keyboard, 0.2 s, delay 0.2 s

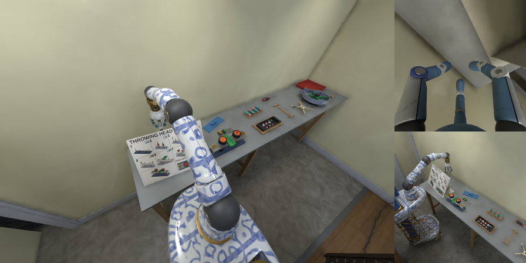R -242 626 617, -1 100 0, -66 -1 -75, 40, tips 0 -28 146, 24 14 146, -24 14 146. Base. Camera 802, 0 74 67, 100 0 0

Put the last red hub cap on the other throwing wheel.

B 0 35 0.0
